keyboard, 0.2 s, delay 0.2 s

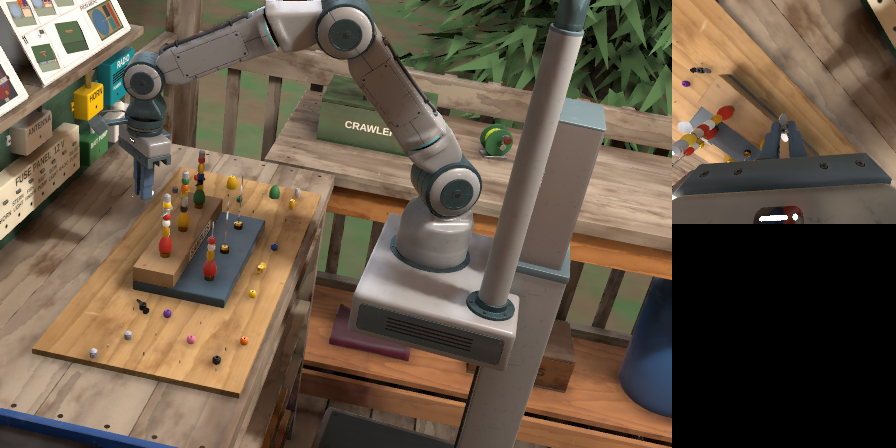R -263 723 1352, 0 100 0, -65 0 76, 11. Base. Camera 865, 7 48 87, 99 -14 0

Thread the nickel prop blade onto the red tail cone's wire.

> d33 r23 s23 q8 x11
